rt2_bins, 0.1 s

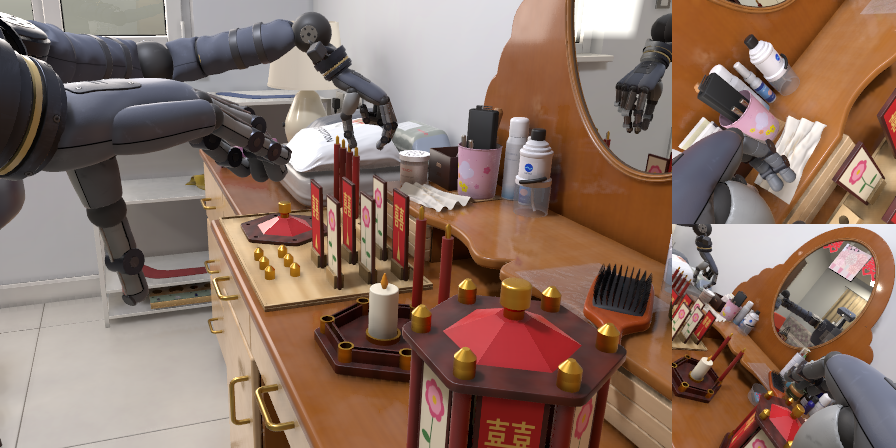R 401 -330 322, 34 37 -86, 58 64 50, 96, tips 15 -12 123, 21 106 124, 4 106 125, -13 107 122, -28 104 102. L 614 453 211, 0 0 -100, -99 14 0, 35, tips 15 -22 124, 24 -71 125, 6 -72 125, -10 -40 66, -22 -39 60. Base. Camera 464 -749 462, 7 94 -32, 100 -7 1

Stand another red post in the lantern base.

0 128 128 128 128 128 128 0 128 128 128 128 128 128 128 128 128 128 128 128 128 128 128 126 145 127 128 128 128 162 128 128 128 128 128 128 128 128 128 128 128 128 128 128 128 128 128 128
